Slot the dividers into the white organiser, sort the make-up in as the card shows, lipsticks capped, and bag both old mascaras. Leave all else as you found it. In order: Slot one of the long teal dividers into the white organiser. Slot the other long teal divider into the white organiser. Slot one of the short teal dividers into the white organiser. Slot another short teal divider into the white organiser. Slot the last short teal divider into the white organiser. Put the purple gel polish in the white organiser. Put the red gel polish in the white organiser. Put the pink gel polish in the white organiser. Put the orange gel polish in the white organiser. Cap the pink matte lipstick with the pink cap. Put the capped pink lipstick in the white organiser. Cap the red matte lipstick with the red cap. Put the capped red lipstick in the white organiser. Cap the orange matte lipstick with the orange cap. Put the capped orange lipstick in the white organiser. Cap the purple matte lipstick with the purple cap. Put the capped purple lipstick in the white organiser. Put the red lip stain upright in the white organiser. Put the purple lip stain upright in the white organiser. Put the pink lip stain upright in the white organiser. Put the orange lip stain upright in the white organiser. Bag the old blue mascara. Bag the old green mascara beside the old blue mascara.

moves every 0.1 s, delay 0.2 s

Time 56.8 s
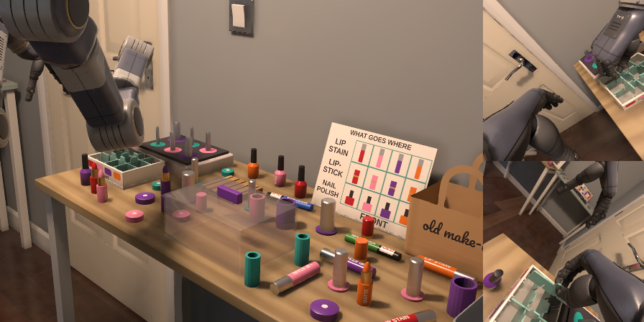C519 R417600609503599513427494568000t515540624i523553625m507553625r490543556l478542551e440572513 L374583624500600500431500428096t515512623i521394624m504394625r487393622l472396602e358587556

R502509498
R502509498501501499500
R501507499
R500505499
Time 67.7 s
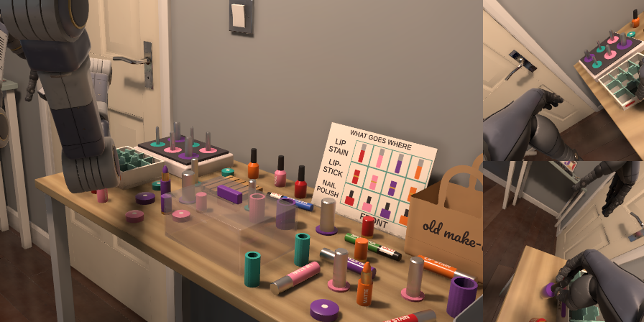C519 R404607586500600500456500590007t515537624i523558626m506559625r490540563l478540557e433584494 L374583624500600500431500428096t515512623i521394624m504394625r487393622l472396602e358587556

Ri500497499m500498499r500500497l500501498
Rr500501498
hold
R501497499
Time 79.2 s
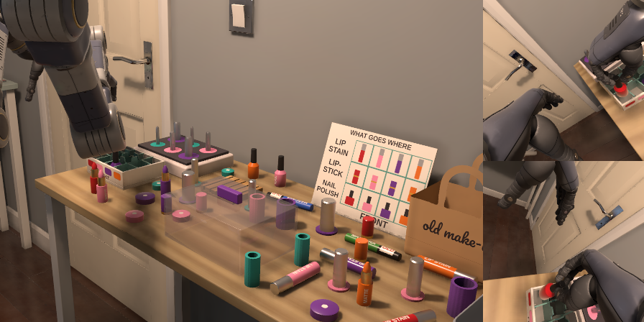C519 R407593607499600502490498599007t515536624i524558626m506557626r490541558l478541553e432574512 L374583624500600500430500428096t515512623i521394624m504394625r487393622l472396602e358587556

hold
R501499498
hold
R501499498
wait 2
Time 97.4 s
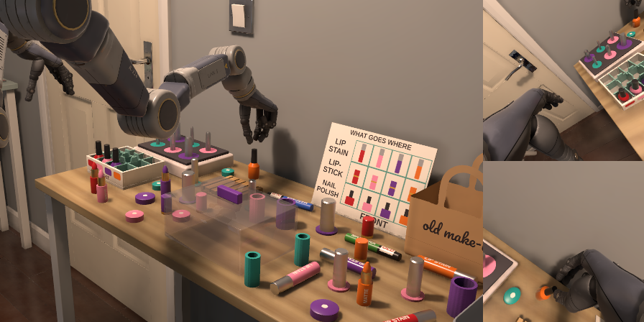C519 R507604602500600500569500572019t515530625i524564626m506564625r490540566l478539560e456566514 L374583624500600500431500428096t515512623i521394624m504394625r487393622l472396602e358587556

R500509498
R500515498
R500516499
R500513499t500504500i500496500m500496500
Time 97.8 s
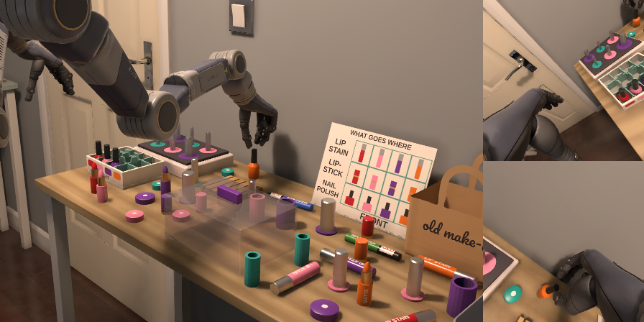C519 R508609602500600500569500572022t515528624i524565625m506565625r490540566l478539560e455567513 L374583624500600500431500428096t515512623i521394624m504394625r487393622l472396602e358587556

R499508499t500505500i500495500m500495500
R499503499t500505500i500495500m500495500
Rt500504500i500495500m500495500
Rt500502500i500498500m500499500
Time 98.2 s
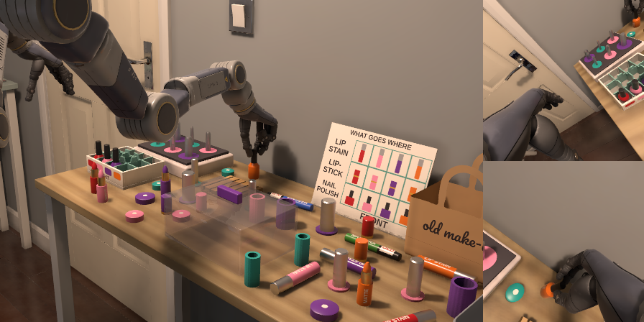C519 R508613602500600500569500572013t515532624i524561625m506561625r490540566l478539560e455567513 L374583624500600500431500428096t515512623i521394624m504394625r487393622l472396602e358587556

Rt500504499i500498499m500498499r500500499l500500499
Rt500505498i499498499m500497498r500500497l501500497
Rt500503499i500499500m500498499
R500498498i500498500m500497499r500500497
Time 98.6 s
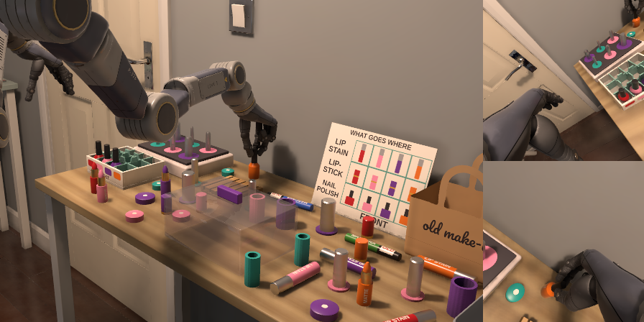C519 R507613602500600500569500572009t515535624i524558625m506559625r490540565l478539559e455567513 L374583624500600500431500428096t515512623i521394624m504394625r487393622l472396602e358587556

R500492498t500503499r500500497l500501498
R500485499
R500479499t500504499r500501498l500501498
R500478499r500501498
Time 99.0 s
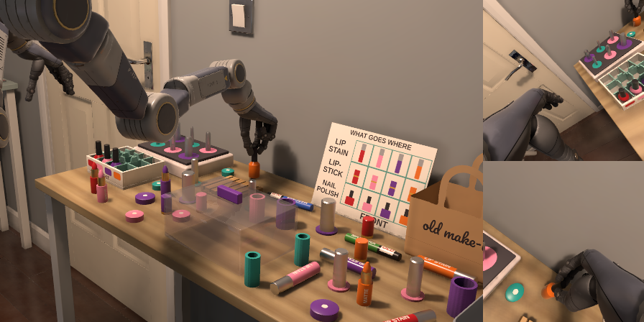C519 R508610602500600500569500572008t515535624i524557625m507558625r490540562l479540556e455567513 L374583624500600500431500428096t515512623i521394624m504394625r487393622l472396602e358587556

R500485499
Rr500501498l500500499
Rt500505499i499498499
hold
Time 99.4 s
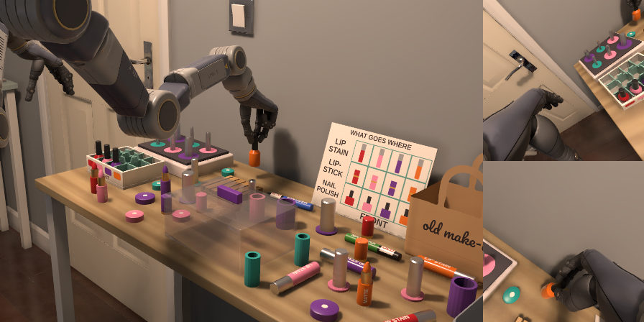C519 R508604602500600500569500572008t515535624i524557625m507558625r490541560l479540554e456566514 L374583624500600500431500428096t515512623i521394624m504394625r487393622l472396602e358587556

R499497499
R498488498m500497499l500501499
R494478497
R483469495r500501499
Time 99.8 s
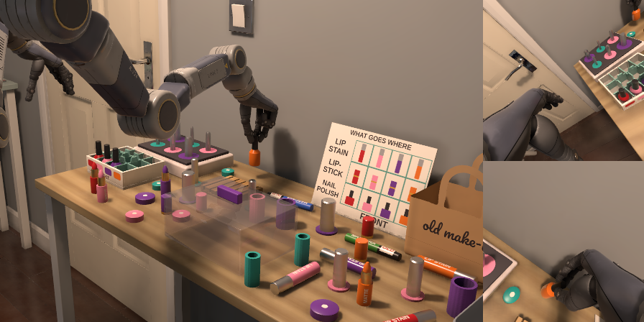C519 R507602602500600500569500572008t515535624i523557625m507558625r490542559l478540554e456566514 L374583624500600500431500428096t515512623i521394624m504394625r487393622l472396602e358587556

R471465493
R460470491501500500500t500506498i500497499
R452479489
R447487488500500501500l501500499
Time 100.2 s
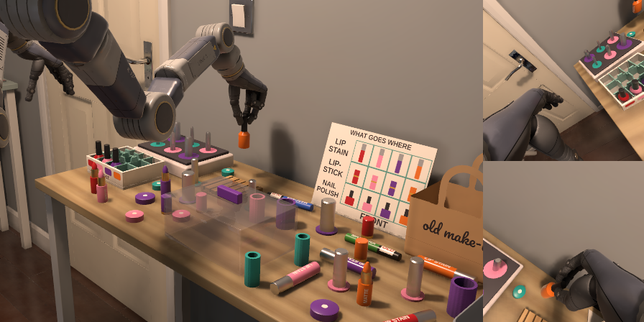C519 R496589600500600501569499572008t515535624i523557625m507558625r490542558l478541553e452568513 L374583624500600500431500428096t515512623i521394624m504394625r487393622l472396602e358587556

R446492488
R446497488
R446499488500500501500
R446500488
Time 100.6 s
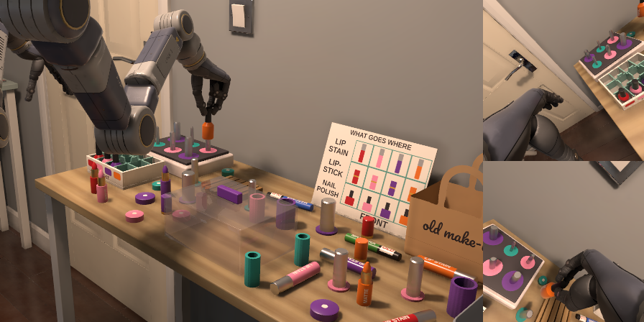C519 R470585594500600501569499572007t515535624i524557625m507558625r490542558l479541552e443574509 L374583624500600500431500428096t515512623i521394624m504394625r487393622l472396602e358587556

R446501488500500501500
R446503488
R447505488500500501500
R450510488
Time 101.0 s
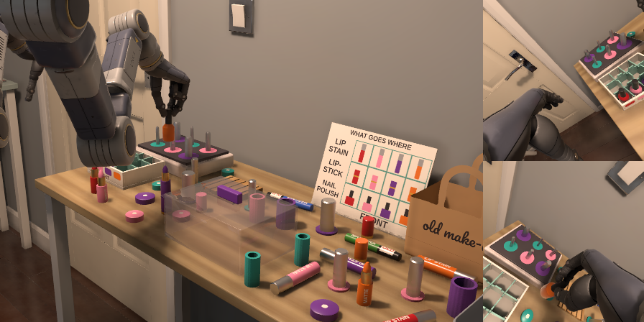C519 R449585590499600502569499572007t515536624i524557625m507558625r490542558l479541552e436578505 L374583624500600500431500428096t515512623i521394624m504394625r487393622l472396602e358587556

R455514489
R468517492500500501500
R483517496
R494511498
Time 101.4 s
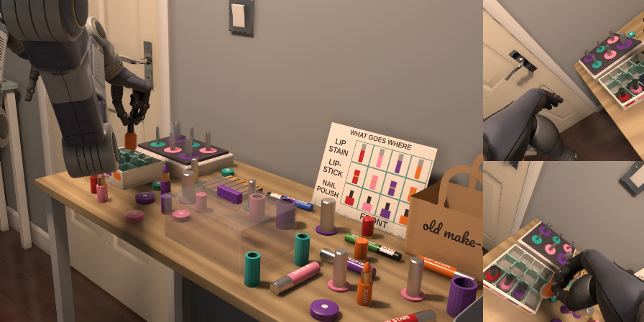C519 R430591586498600502570499572007t515536624i524557625m507558625r490542558l479541552e430581501 L374583624500600500431500428096t515512623i521394624m504394625r487393622l472396602e358587556

hold
hold
R500499498
hold
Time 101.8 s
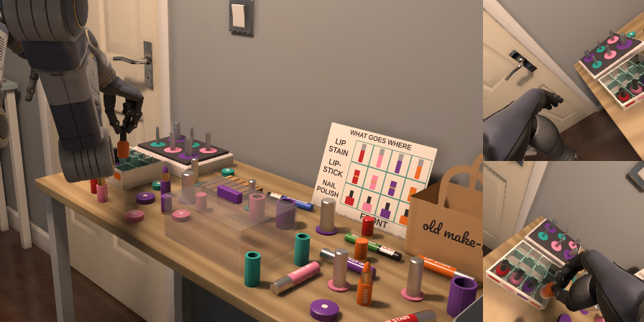C519 R428594586498600502569500572007t515536624i524557625m507558625r490542558l479541552e430582499 L374583624500600500430500428096t515512623i521394624m504394625r487393622l472396602e358587556

hold
R502509497
R503520496
R503529497
R501532498
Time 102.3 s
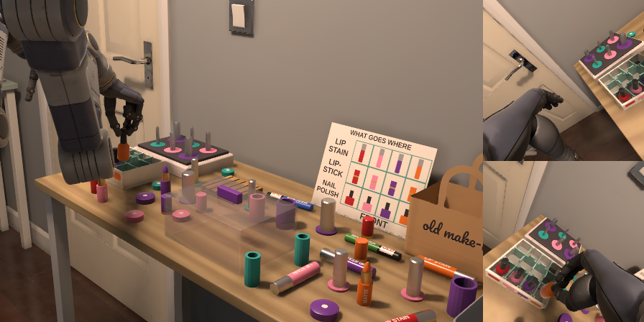C519 R429600585498600502569500572007t515536624i524557625m507558625r490542558l479541552e430583497 L374583624500600500431500428096t515512623i521394624m504394625r487393622l472396602e358587556

R500527499
R499520499t500504499i499498499
R500511499t500501500i500499500m500499500
Rt500499500i500501500m500501500
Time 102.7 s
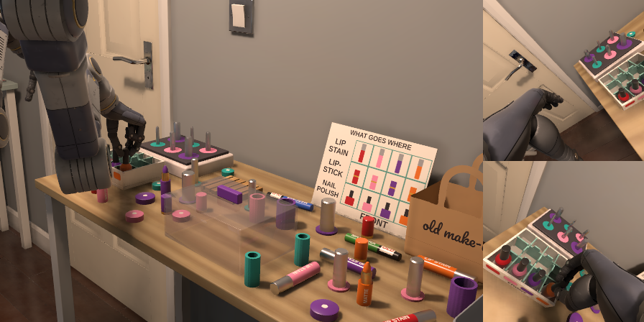C519 R429611585498600502569500572007t515535624i524557625m507558625r490542558l479541552e430585492 L374583624500600500431500428096t515512623i521394624m504394625r487393622l472396602e358587556

R500502498t500498500i500503500m500503500
Rt500497500i500504500m500504500
Rt500497500m500504500
Ri500502500
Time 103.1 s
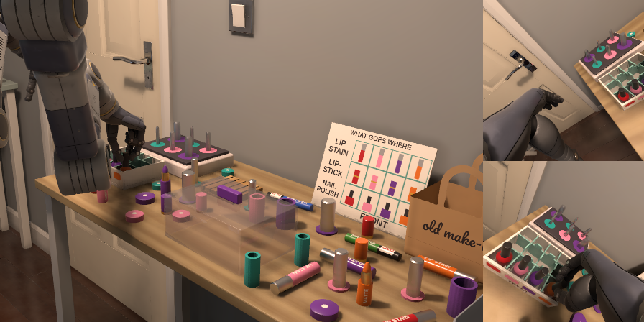C519 R429612585498600502569500572013t515532624i524560625m507561625r490542558l479541552e430585492 L374583624500600500431500428096t515512623i521394624m504394625r487393622l472396602e358587556

Ri500501500m500502500
R501498498i500502500r500500502l500499502
R504491496500498500500t500499500l501497503
R509484492500495500500t500495500i500506500m500504500r500497504l500498505
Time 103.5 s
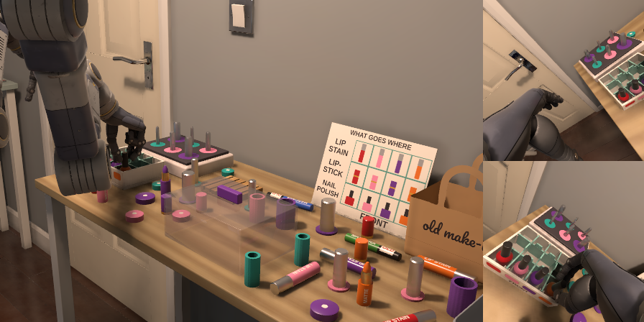C519 R429611585498600502569500572017t515531624i524562625m507564625r490542558l479541552e430585491 L374583624500600500431500428096t515512623i521394624m504394625r487393622l472396602e358587556

R519483485500490499500t500492500i500508500m500507500r500498504
R528485478500486499500r500499502l500500503
R533490474500484500500r500500502l500500503
R534494474500482499500r500500502
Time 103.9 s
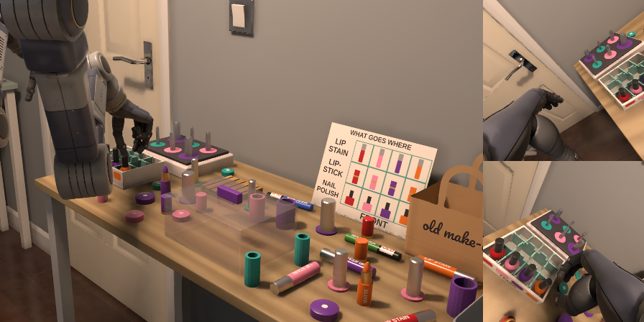C519 R437605579498600502559500581030t515524624i524569625m507570625r490540563l479539557e432587486 L374583624500600500431500428096t515512623i521394624m504394625r487393622l472396602e358587556

R534497474500482499500
R534498474500482499500r500500502
R533499474500482499500
R533500474500482499500
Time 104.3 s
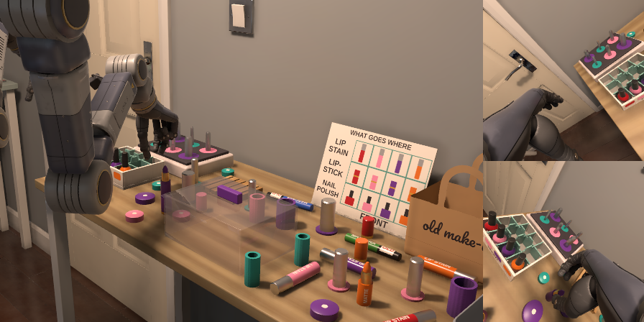C519 R452603568498600501535499594032t515523624i524571625m507571625r490540565l478539559e431588475 L374583624500600500431500428096t515512623i521394624m504394625r487393622l472396602e358587556

R534502474499482499500
R533504474499482499500
R532506475500482499500
R530509477500484499500
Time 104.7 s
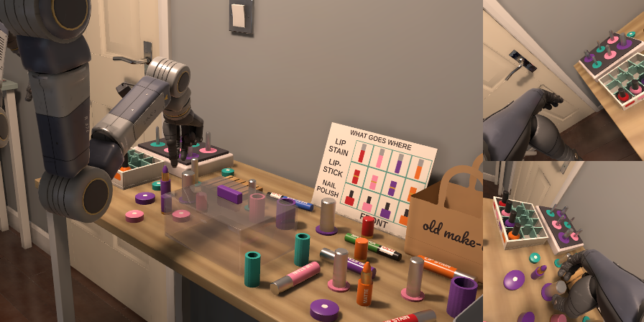C519 R467604557499600501509500600033t515523624i524571625m507571625r490540566l478539560e432589473 L374583624500600500431500428096t515512623i521394624m504394625r487393622l472396602e358587556

R522513483500488499500
R512514490499493499500
R505509495
R501503498500499500500
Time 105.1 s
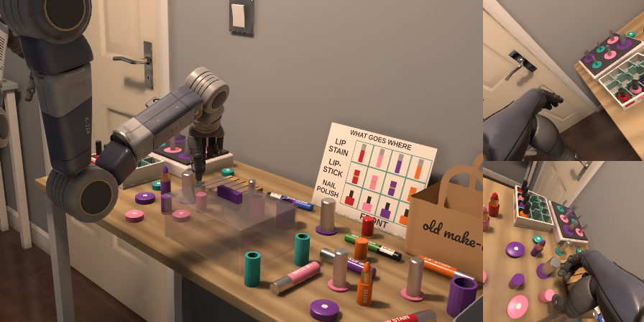C519 R477610550500600500490500599033t515523624i524571625m507571625r490540566l478539560e434588474 L374583624500600500431500428096t515512623i521394624m504394625r487393622l472396602e358587556

hold
hold
R499511498
R499523498
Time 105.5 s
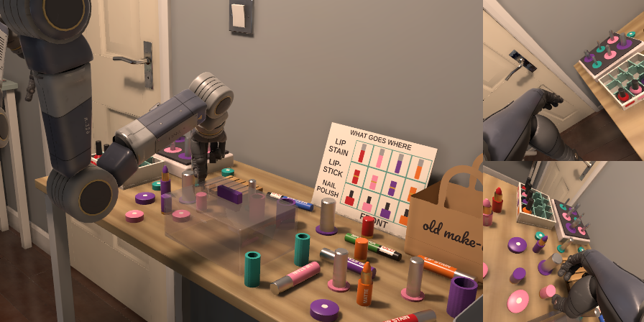C519 R477611550500600500489499599033t515523624i524571625m507571625r490540566l478539560e434588474 L374583624500600500431500428096t515512623i521394624m504394625r487393622l472396602e358587556

R500525498
R500520499t500503500i500498500m500496500
R500512499t500510500i500490500m500490500
R500505499t500503500i500500501m500498500
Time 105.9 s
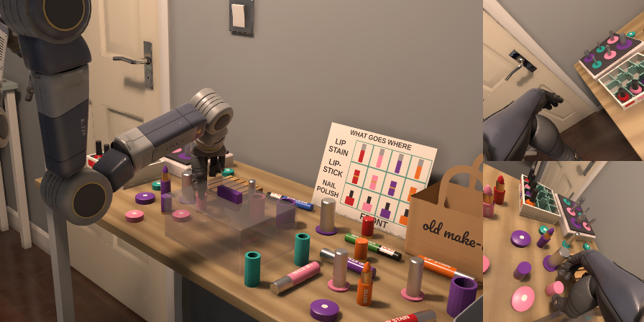C519 R477620549500600500489500599032t515523624i524570625m507570625r490540566l478539560e431589472 L374583624500600500431500428096t515512623i521394624m504394625r487393622l472396602e358587556

Ri500499500m500498500
Ri500495500m500499500
Rt500504499i499496499m499496499
R499498499t501510498i499495499m499494498r500500498l501501498
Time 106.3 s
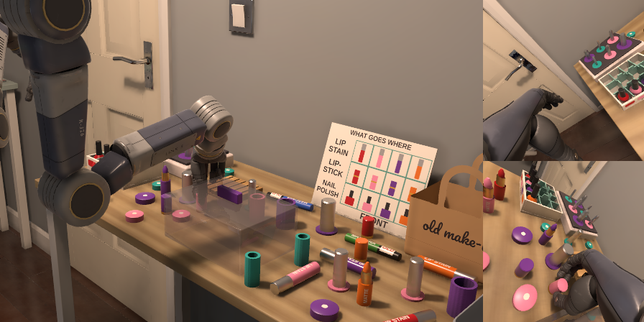C519 R477622549500600500489500599022t515527624i524564625m507565625r490540566l479539560e431589471 L374583624500600500431500428096t515512623i521394624m504394625r487393622l472396602e358587556

R499492499t500503500i500497500m500496500r500500501l501500500
R499485499t500501500i500498500m500499500
R500480500t500504499i500496499m500496499r500500499l500500499
R500479500t501511497i499495498m500495497r500500497l500500497
